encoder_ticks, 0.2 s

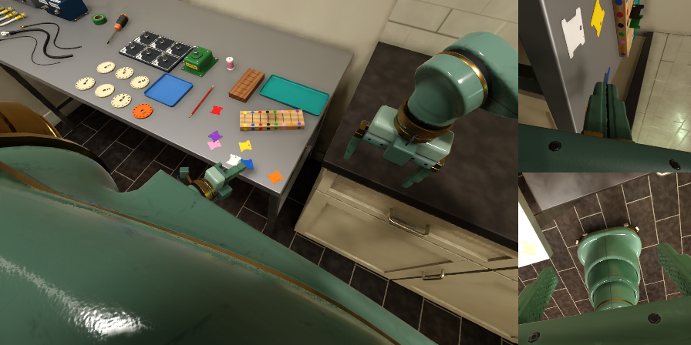R joints 101 19 -107 104 -112 89 -123, 404 -47 219, 0 0 -100, 0 -100 0, 110. L joints -36 17 -4 114 17 -2 76, 333 250 42, 93 -18 -31, 28 -21 94, 0. Torso joints 437. Camera 90 35 605, 40 25 -88, 53 -85 0
3203,2270,831,3233,778,3057,646,110,1641,2245,2004,3347,2245,2023,2917,0,437

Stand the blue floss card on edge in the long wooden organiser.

3203,2270,831,3233,778,3057,647,110,1700,2227,2043,3436,2259,1723,2948,0,436
